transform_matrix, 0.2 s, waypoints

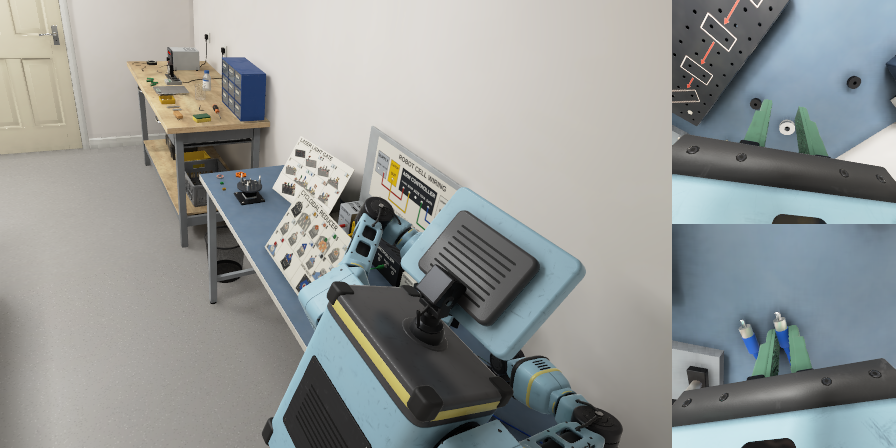R 446 30 12, 0 0 -100, 89 46 0, 13. L 402 239 124, 0 1 -100, 86 50 1, 30. Base. Camera -502 -509 1156, 46 72 -52, 87 -47 12
right matrix: -0.464 0.886 0.000 0.446 0.886 0.464 0.000 0.030 0.000 0.000 -1.000 0.012; gripper: 0.013
left matrix: -0.502 0.865 0.004 0.402 0.865 0.502 0.013 0.239 0.009 0.010 -1.000 0.124; gripper: 0.030
base: 0.000 0.000 0.000

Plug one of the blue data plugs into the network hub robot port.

right matrix: -0.463 0.886 0.002 0.448 0.886 0.463 0.002 0.028 0.001 0.002 -1.000 0.034; gripper: 0.000
